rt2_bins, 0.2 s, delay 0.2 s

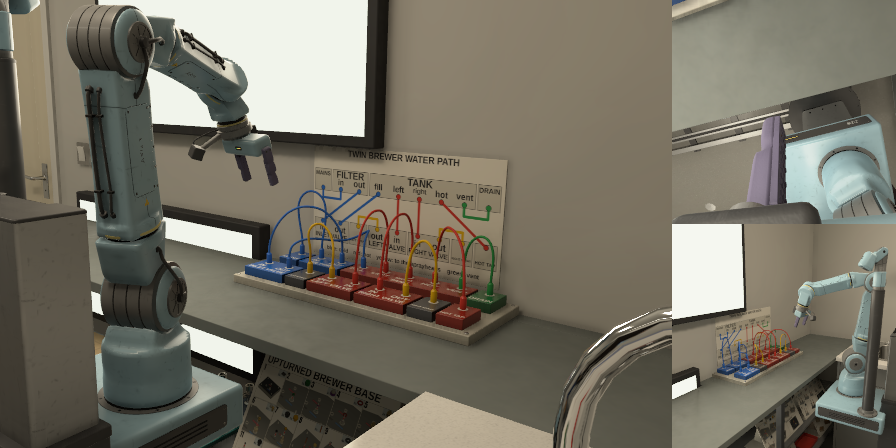R 369 60 315, 33 -3 -94, -11 -99 0, 72. Base. Camera -575 -856 474, 79 58 -19, 59 -81 2

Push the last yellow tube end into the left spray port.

0 114 127 140 127 128 131 1 128 128 128
